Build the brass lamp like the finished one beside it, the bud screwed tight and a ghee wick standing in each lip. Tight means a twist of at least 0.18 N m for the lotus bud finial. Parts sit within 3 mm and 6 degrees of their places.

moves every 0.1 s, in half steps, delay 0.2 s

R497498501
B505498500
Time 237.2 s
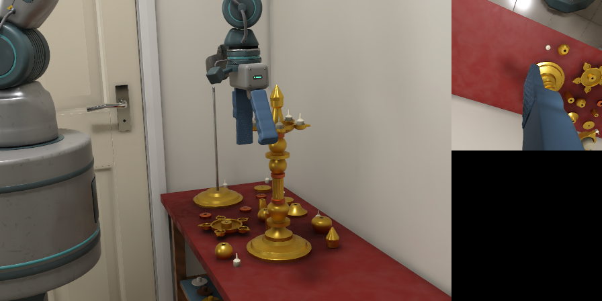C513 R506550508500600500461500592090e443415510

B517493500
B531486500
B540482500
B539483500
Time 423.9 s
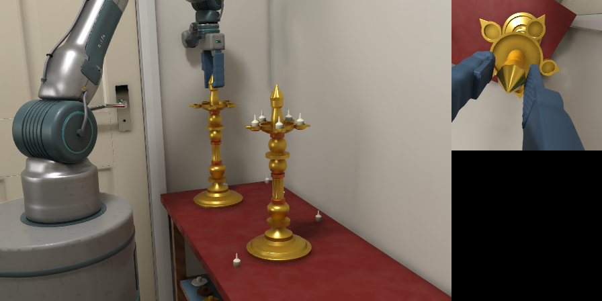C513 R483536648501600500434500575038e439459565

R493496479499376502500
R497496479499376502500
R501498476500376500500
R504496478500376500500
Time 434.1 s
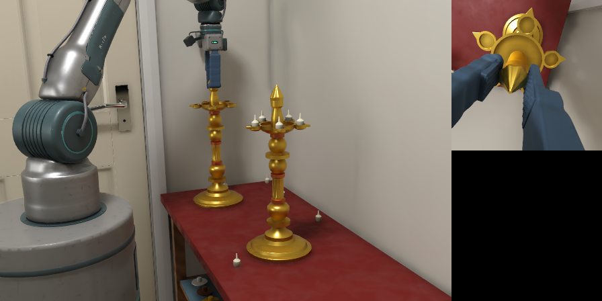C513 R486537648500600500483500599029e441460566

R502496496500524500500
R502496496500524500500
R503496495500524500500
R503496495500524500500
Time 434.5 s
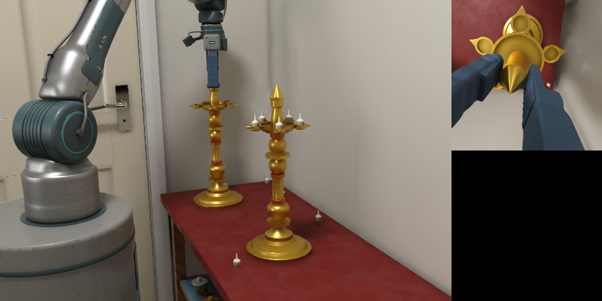C513 R486537649500600500499500600029e441460566

R503496495500524500500
R503496495500524500500
R504496495501524498500
R504496495501524498500
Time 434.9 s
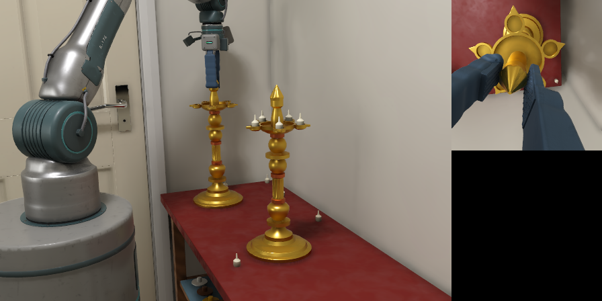C513 R487537648500600500516500599029e441461567

R503496495501524498500
R503496495500524500500
R503496495500524500500
R503496495500524500500
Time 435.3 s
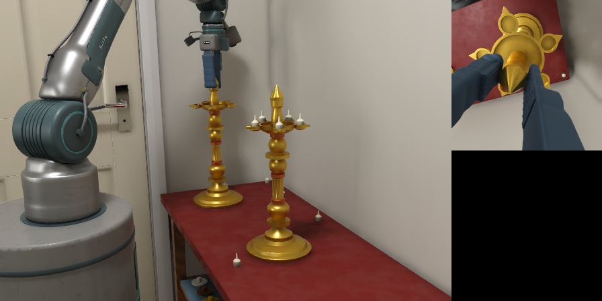C513 R487537648500600500531500595029e441461567

R503496495502524501500
R503496495502524501500
R497496496500496500500
hold
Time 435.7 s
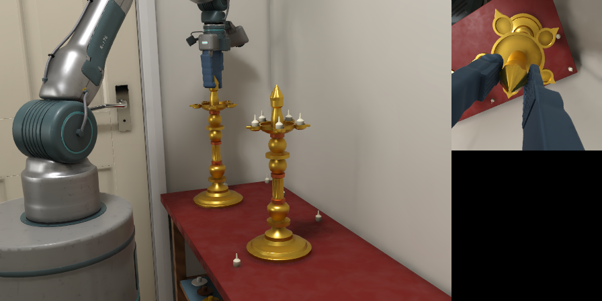C513 R488537648499600500544500590029e442461567

R496498498
hold
hold
R499498497501508498500
R499496497503516499500
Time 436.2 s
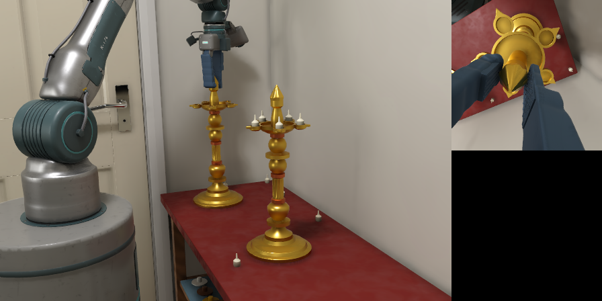C513 R488537648500600499542501591029e442461567

R499498497503514499500
hold
hold
R500498496501524498500
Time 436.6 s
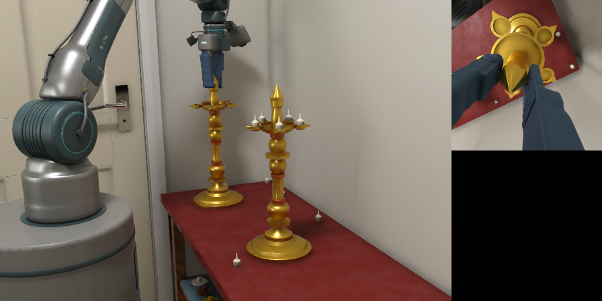C513 R488537648500600500548500588029e442461567

R503498495501542498500
R503498495501536498500
hold
hold
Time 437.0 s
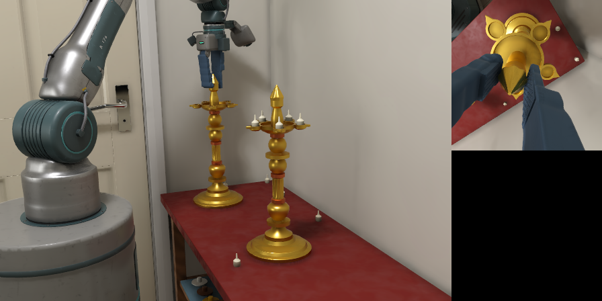C513 R489537648501600500563499577030e442461566

hold
R500496496502510501500
R501496494502518501500
R501496494500516500500
R500496496500508500500
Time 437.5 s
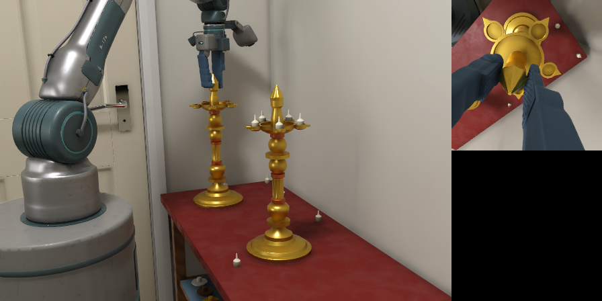C513 R489537648500600500567499574029e442461566

R499496497500504500500
hold
hold
R501496498500502500510
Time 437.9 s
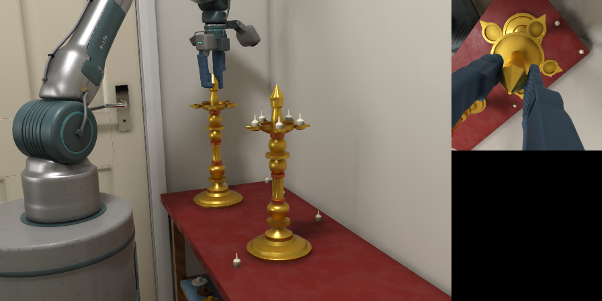C513 R489537648500600500571500571029e442461566

R503496499500502500509
hold
hold
hold
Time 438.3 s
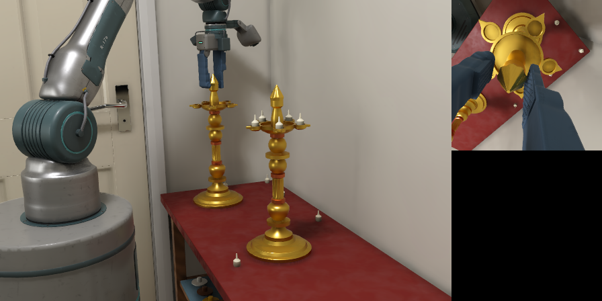C513 R490537648500600500571500570038e442461567

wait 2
R498478499
R498456499
R499434497
R504430495501498498500
R524444492502488496500
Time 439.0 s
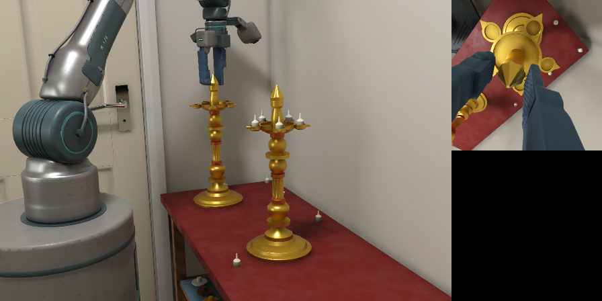C513 R489531648500600500571500570038e442461566

R546470487503478495484
R578508482503462495500
R596538480505452494500
R603568481505446494500
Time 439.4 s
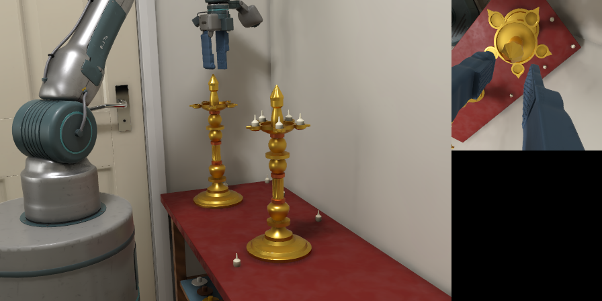C513 R496522647503600502563497577036e445462566

R596582485508444493500
R584596492508446493500
R572606497508450493500
R560612505508454493500
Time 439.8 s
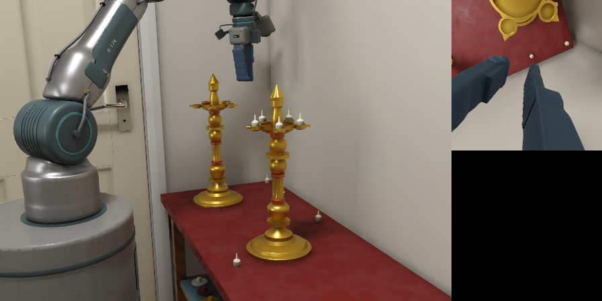C513 R516537644505600507529492595022e455467566

R550614511508458493500
R543614517509464491500
R537618520509466491500
R532620525510470489500
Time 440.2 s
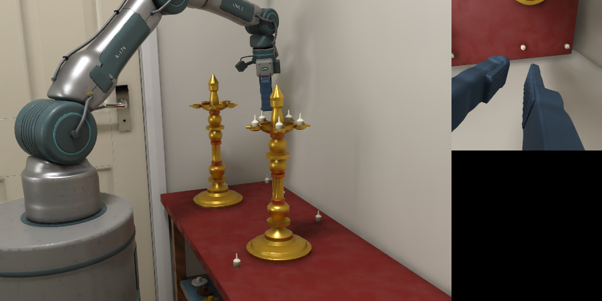C513 R528560646506599514498487599022e463475569

R529622527510474489500
R524624529509476491500
R519624529510478494500
R515618525509478495500
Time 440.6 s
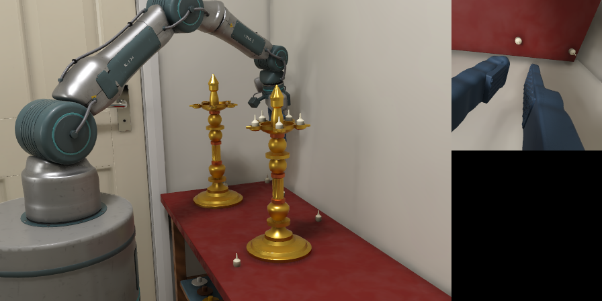C513 R535585651509597521476482595022e470488575

R510606520508478497500
R503580512505482498500
R500552504503488499500
R498520499
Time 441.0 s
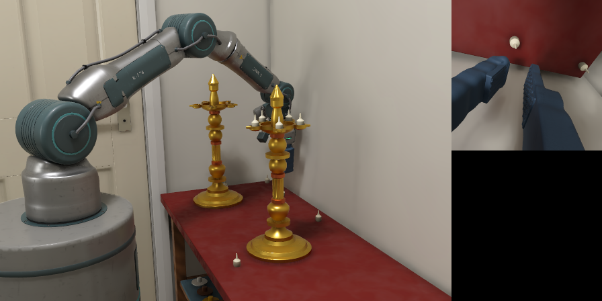C513 R539608657507596527461478589022e476502579

hold
hold
R498496499
hold
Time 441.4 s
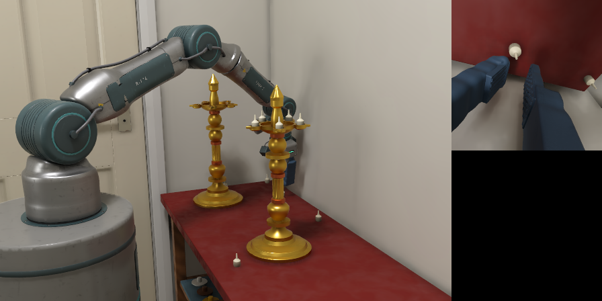C513 R539613657507596527458478588022e477504580

hold
R498518495
R499540493
R499550493
R500540496500500500490
R500520496
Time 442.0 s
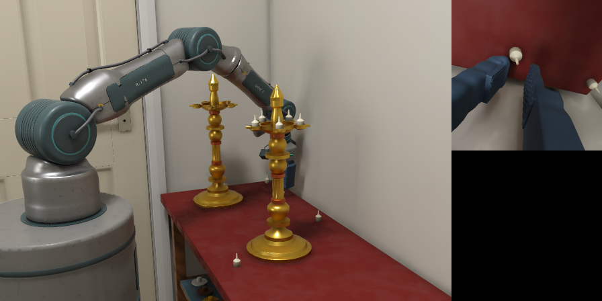C513 R539619657507596527458478588022e478508581

hold
hold
hold
R499500497500500500497
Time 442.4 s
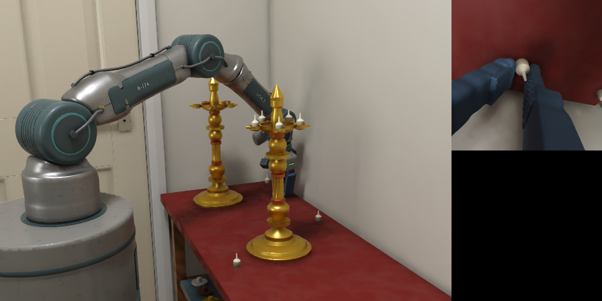C513 R539622656507596527458478588015e478510581

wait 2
R500482496500504500500
R498460495500506500500
R496422489500514500500
R492400480500520500500
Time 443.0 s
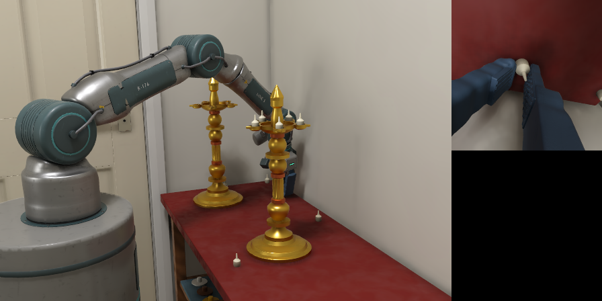C513 R539621656507596527459478589015e478507581

R492382471500524500500
R489380463499524502500
R484380459498524504500
R482382455498526504500
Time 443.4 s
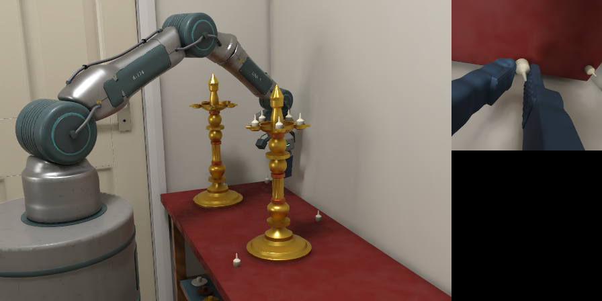C513 R537601652511596526472477593015e472490575

R477382456499526502500
R474382454499526502500
R466384457499528502500
R460388458497530501500
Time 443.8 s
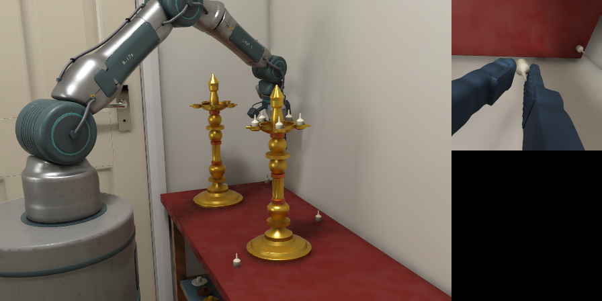C513 R534578644514596524489477597015e464473566

R449390462497532501500
R439394466497532501500
R424404470499534502500
R409418476500534500500
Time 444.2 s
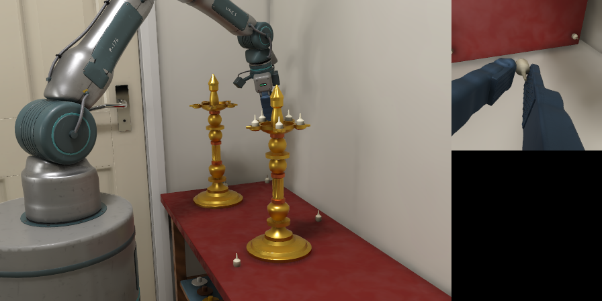C513 R525556636518596520511478597015e451459556

R396436485498530499500
R388454492498526499500
R392482499499522497500
R402506501499516497500
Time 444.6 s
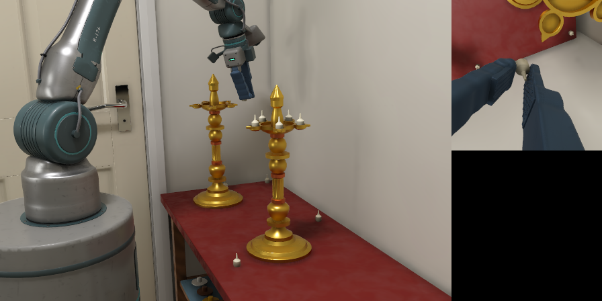C513 R506541632522596516532478592015e436450548

R432522503498508499500
R463522502
R487516498
hold
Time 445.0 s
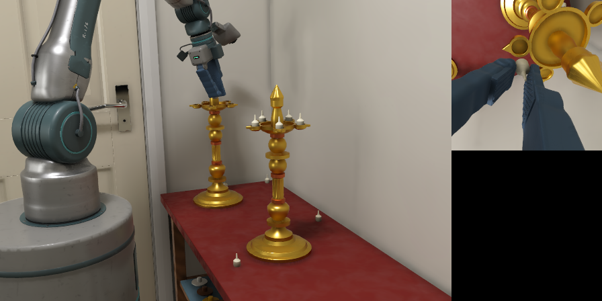C513 R490542632526596513540477589015e430447547

hold
hold
hold
R500504500
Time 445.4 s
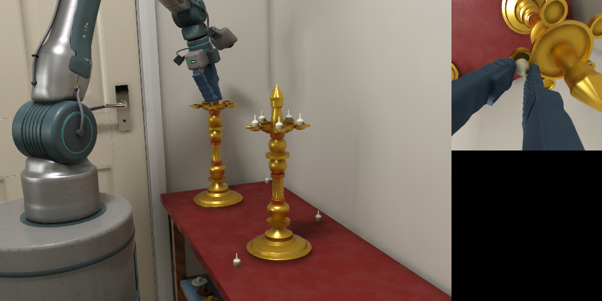C513 R489544632525596513540478589015e430448547

R500512500
R500514500
R499510497500500500506
R499504497
hold
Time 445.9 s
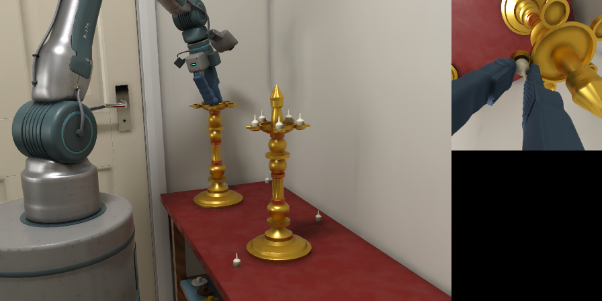C513 R489547633525596513540478589015e430448548

hold
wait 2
R500478500
R500458500
R501444494502498501500
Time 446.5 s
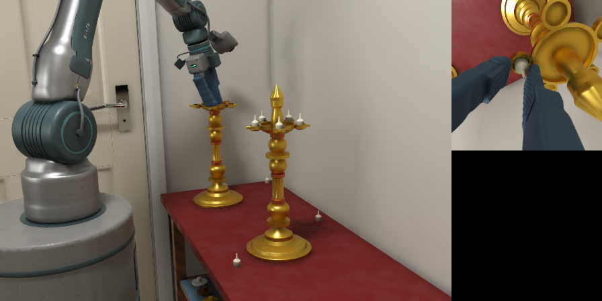C513 R489546633525596512540478589021e431448548

R501448480504496502500
R504464446504488506500
R501484411504480511500
R500508382505474513500
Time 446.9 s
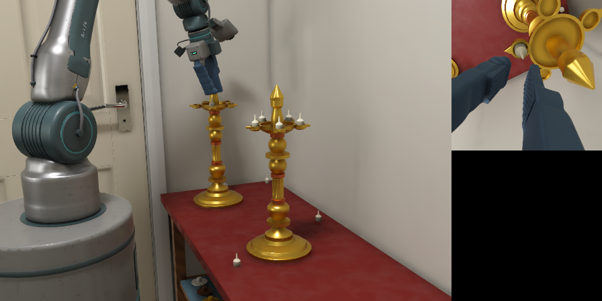C513 R489537629523596515537477590021e428446542

R497524374505470513500
R492540374503470512500
R489552377503470512500
R487562380501472512500
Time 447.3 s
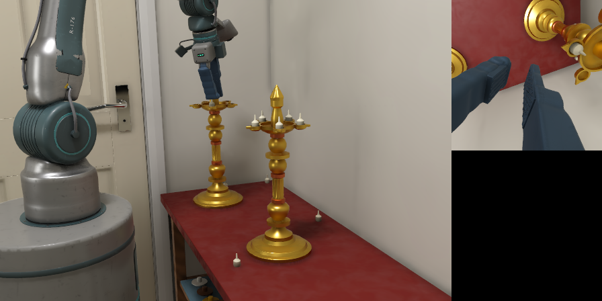C513 R489541605511597521521477595021e424441527

R487568385499472511500
R485574388497474510500
R486578391498476508500
R489584395497478505500
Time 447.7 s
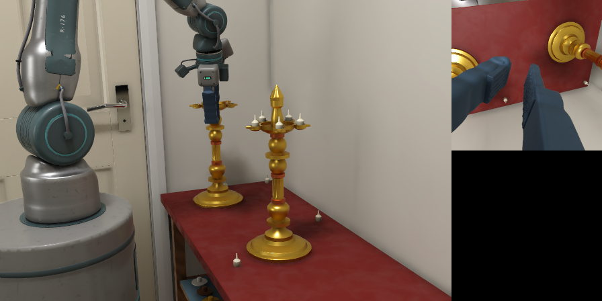C513 R487555582499597524504477597021e423441521

R492588398498478504500
R496594403496480503500
R502594405497482501500
R510596407497484496500
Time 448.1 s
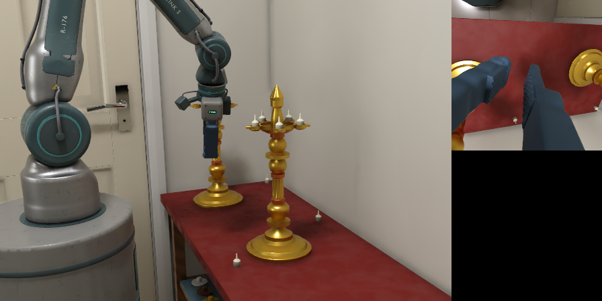C513 R485571564492597523492476597021e428441521

R520596409498486495500
R532598411499486493500
R543596416500484491500
R549594426500478491500
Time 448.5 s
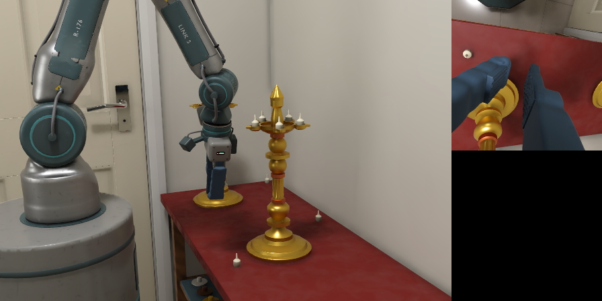C513 R489593543492597522480476595021e450448520

R547586440499474493500
R534568463497474496500
R518548482496478498500
R506524496498486499500
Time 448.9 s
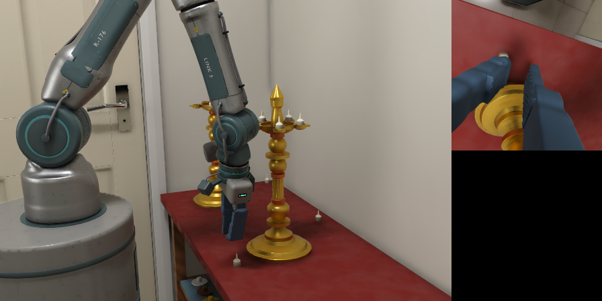C513 R498610531491597522464476590021e470459515

hold
R499498502
hold
hold
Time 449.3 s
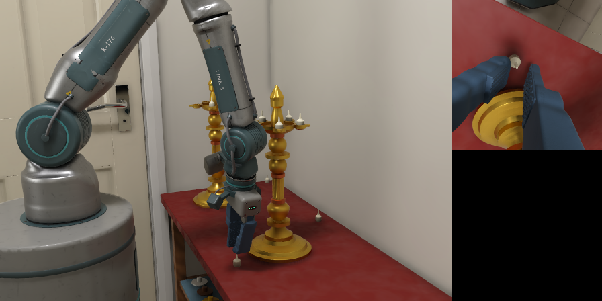C513 R499614530490597521458477588021e474462515

hold
hold
R498498504
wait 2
R497498501
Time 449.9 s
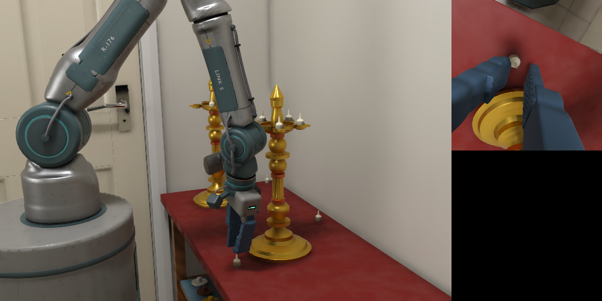C513 R499614531490597521458477588021e474462515

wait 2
R496520500
R494542499
R496552498
R498540499498500499492
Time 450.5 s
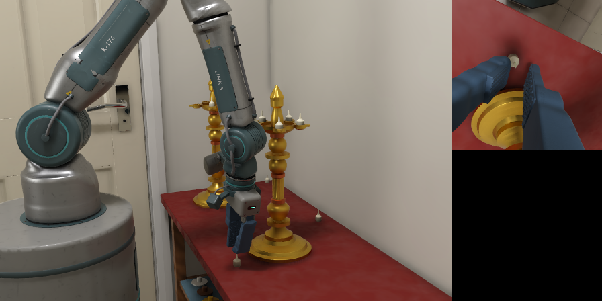C513 R498616531490597521458477588021e477465516

R498522499
R498506499
R498502499500500500497
hold
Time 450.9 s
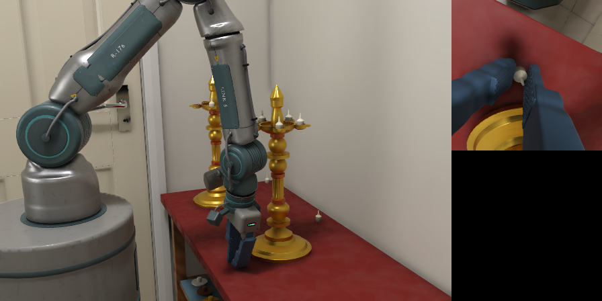C513 R499623531490598520458478588015e482469516

hold
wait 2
R496480500500504500500
R493456501503506499500
R484420506
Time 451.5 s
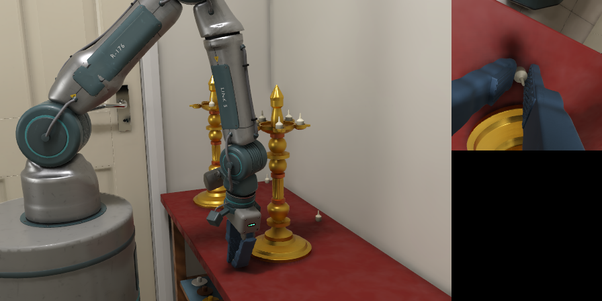C513 R499623531490597520458478588014e481468516

R476394513503500499500
R469378523502496501500
R466374528
R466372533
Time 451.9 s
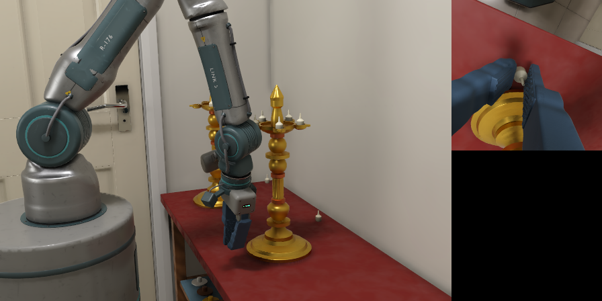C513 R495606532492597522460476589014e463454516

R471372537499498502500
R478378536496498503500
R487388531
R494414522
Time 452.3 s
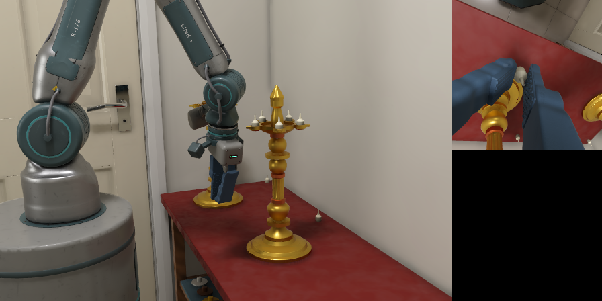C513 R489581539491597521459477588014e436443516

R497444512
R498474504502500501500
hold
R498496499
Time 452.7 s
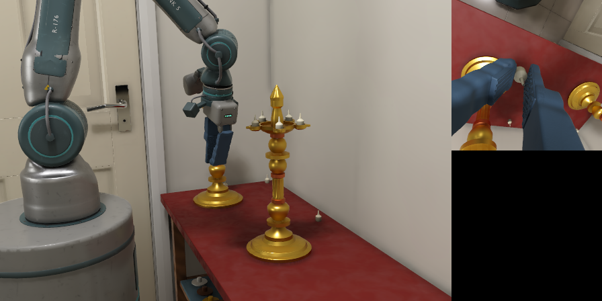C513 R488566542490597520459478588014e425441515

hold
hold
R498496499
R500488500e502488501
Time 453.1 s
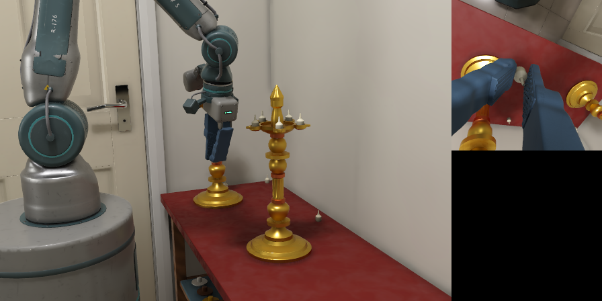C513 R488566542490597521459477588014e425441515

R500474500e502474501
R497460501e502462501
R497450501e497456501
R498444499e494454499
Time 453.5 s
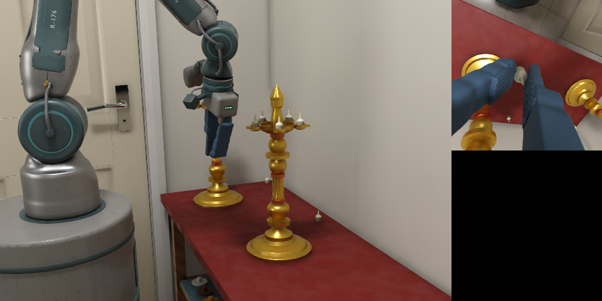C513 R488561542490597521459477588014e425436515

R498448499e498456499
R498454499e500456500
R498456499e502456501
R498454499e502456501
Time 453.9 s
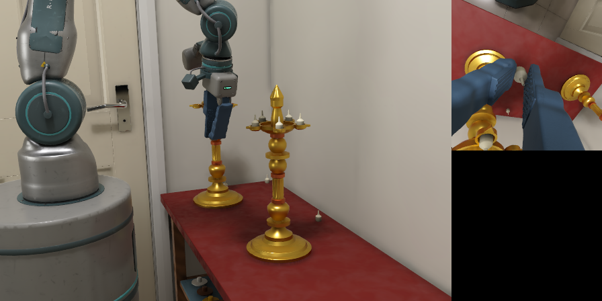C513 R488551542490597521459477588014e424427515

R497454501e500456500
R497456501e502458501
R498456499e502458501
R498456499e502456501
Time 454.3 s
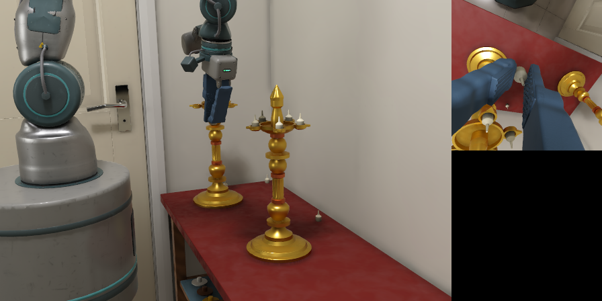C513 R488542543490597521459477588014e424419515

R498456499e504456502
R498454499e502456501
R498456499e502456501
R498456499e502456501
